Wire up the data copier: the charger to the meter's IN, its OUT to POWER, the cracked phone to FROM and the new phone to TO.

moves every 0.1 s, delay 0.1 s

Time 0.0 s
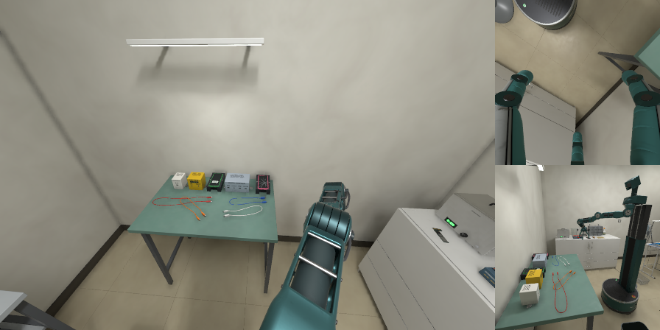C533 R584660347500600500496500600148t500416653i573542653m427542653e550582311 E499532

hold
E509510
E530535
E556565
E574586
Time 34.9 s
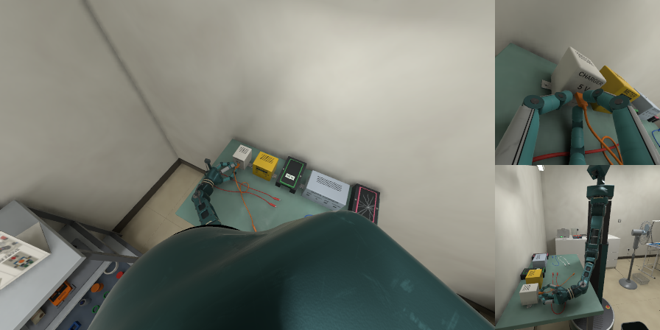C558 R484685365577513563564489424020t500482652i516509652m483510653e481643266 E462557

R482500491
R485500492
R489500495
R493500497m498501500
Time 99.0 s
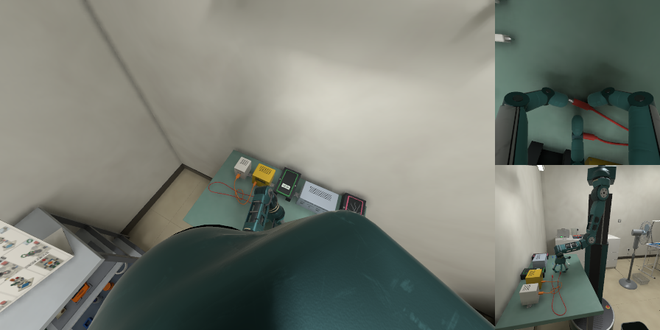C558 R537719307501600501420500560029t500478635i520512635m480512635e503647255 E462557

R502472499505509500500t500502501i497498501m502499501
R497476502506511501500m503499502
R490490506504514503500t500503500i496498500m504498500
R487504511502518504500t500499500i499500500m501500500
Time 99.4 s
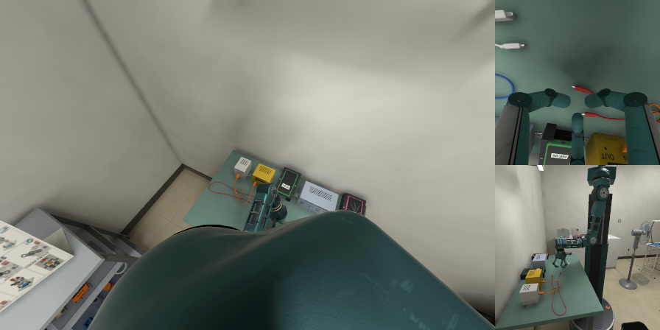C558 R536710308500600509430494571023t500480636i517510636m483510636e502647253 E462557

R491514516498522504500t500502499i497498499m503498498
R498518517496524502500t500501500i499499500m502499500
R504516515494523501500t500501500m501499500
R507512510494521500500t500502498i496498498m503498498
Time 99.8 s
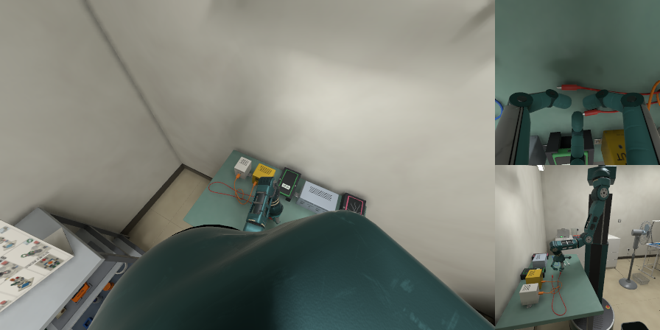C558 R534717314499600504457496590019t500481636i515509636m485509636e507644266 E462557

R506507506496515499500t500500501i500500501m500500501
R504503502498509499500t500502499i498499499m502499499
R502501500499504500500t500501501i501501501m499501501
Rm499500501
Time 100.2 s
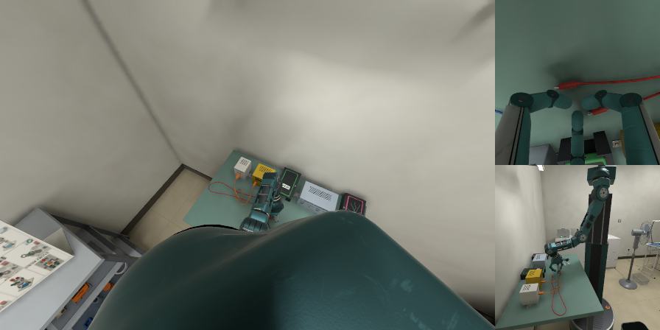C558 R536718316500600500472500596016t500483636i514508635m486508635e510641273 E462557

hold
hold
hold
hold
hold
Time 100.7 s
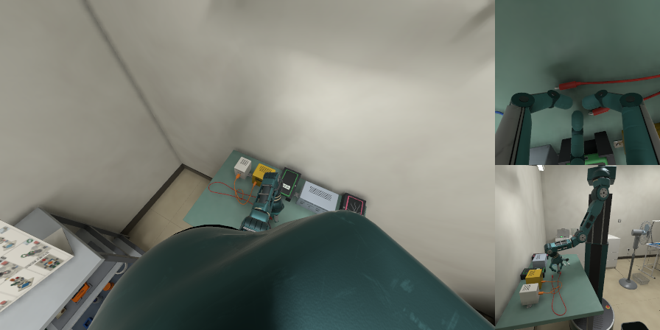C558 R536719316500600500472500596017t500483636i515508636m485509636e510641273 E462557

R497501499500503500500
R494503498500506500500
R490506495500510500500
R488509493500512500500
R488511493500512500500
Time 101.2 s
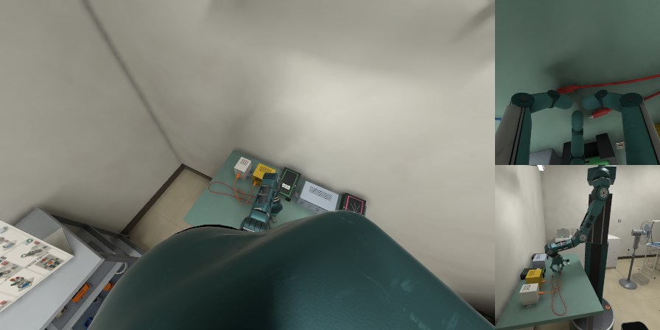C558 R533720314500600500482500598017t500483636i515508636m485509636e509641272 E462557

R490511495500510500500
R494510498500506500500
R498509499
R500506500
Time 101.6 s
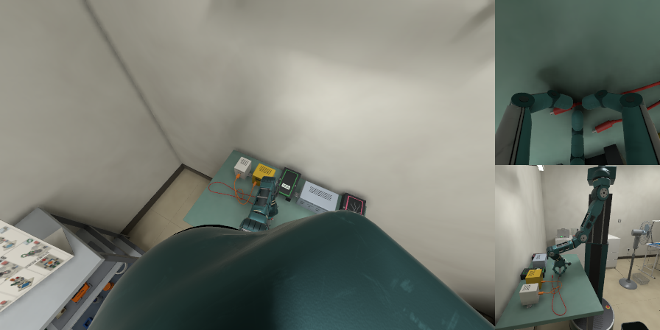C558 R530725313501600500494500600017t500483636i515508636m485509636e509641273 E462557

R501503500t500502500i498499500m502499500
Rt500505501i497498501m504498501
R501502499
Rt500504501i496498501m504498501
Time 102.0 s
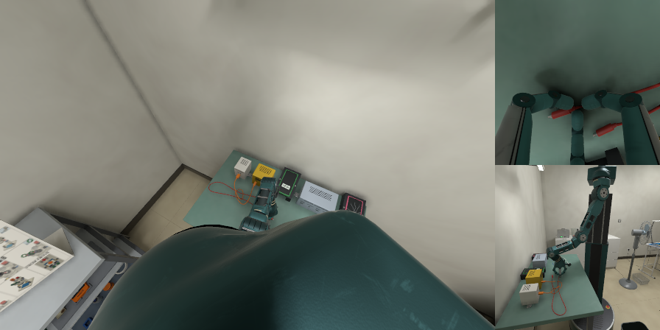C558 R530726313500600500494500600012t500486636i513507636m488507636e509641274 E462557

Rt500504500i496498500m504498500
R501503498t500504500i496498500m504498500
Rt500499500i498499500m504497500
R502503498i499500500
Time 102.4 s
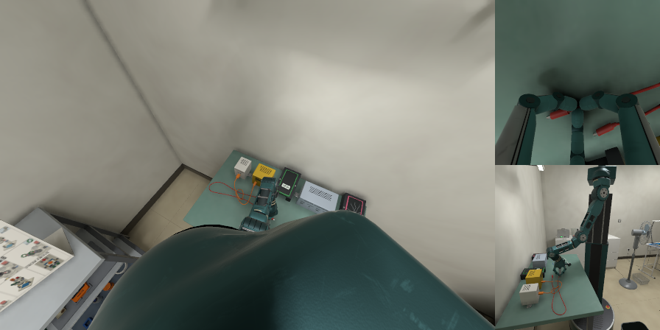C558 R530725313500600500494500600006t500490637i511506637m490506637e509641273 E462557

Rt500502499i498499498m502499498
Rt500505498i495497497m504498497
Ri494497496m505497496
Rt500504498
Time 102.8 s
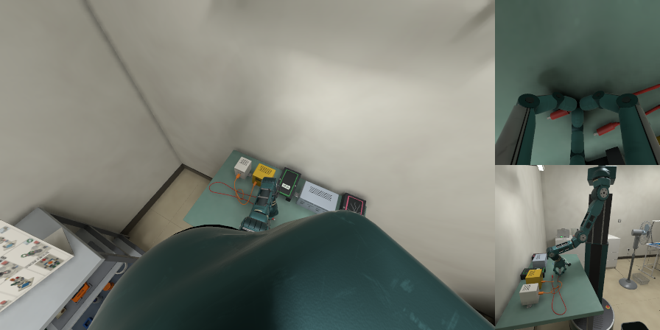C558 R530726313500600500494500600005t500490636i511506636m491505636e509641273 E462557

hold
hold
hold
R500501498500500500500
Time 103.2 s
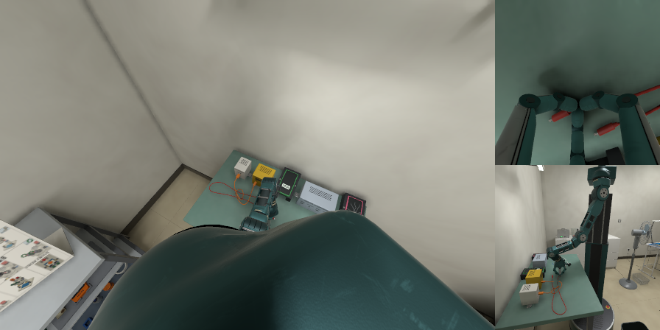C558 R530726313500600500494500600005t500490636i511506636m491505636e509641273 E462557

R500499499
R500496500
R500493501502499499500i497498498m504498497
R499492500505499498500t500502499i498499499m502499498
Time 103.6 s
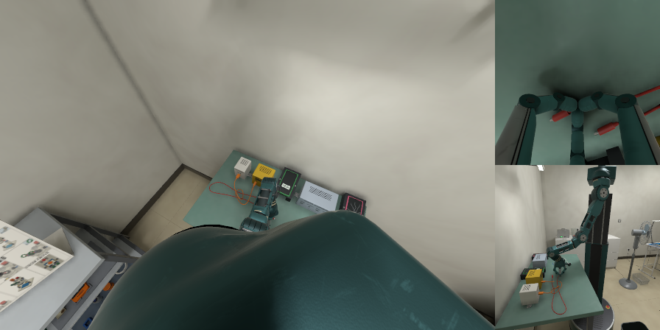C558 R530724312501600500494500600004t500490636i509505635m491505636e509642271 E462557

R499491499507498498500
R499491499508497498500
R499493499507498498500
R500495499505499498500
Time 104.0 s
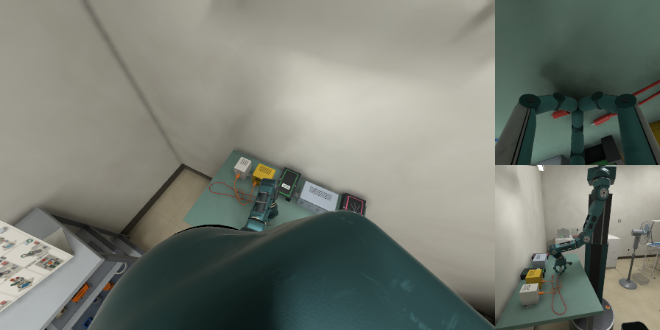C558 R530721313503599511491490599004t500490636i509505635m491505636e506645263 E462557

hold
hold
hold
hold
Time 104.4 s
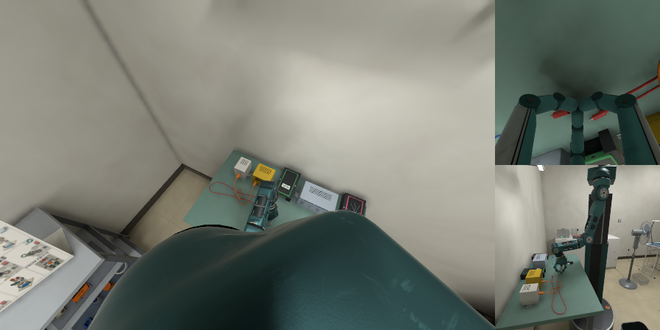C558 R530720312505599514490487599004t500490636i509505635m491505636e505645261 E462557

hold
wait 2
R503498500500497500500
R507496499500493499500
R515493498500487498500
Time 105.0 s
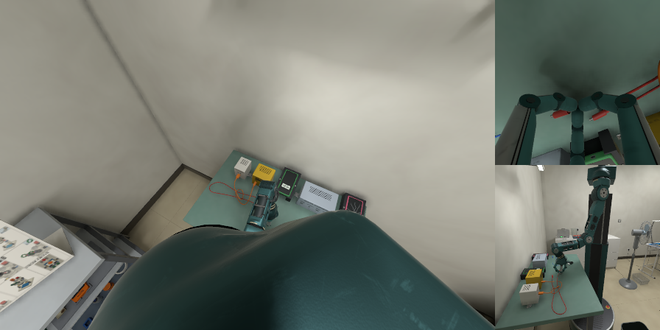C558 R531719312504599514487487598004t500490636i509505635m491505636e505645261 E462557

R522491497499481496500
R528490497499476495500
R530490496499473495500
R532492496498471495500
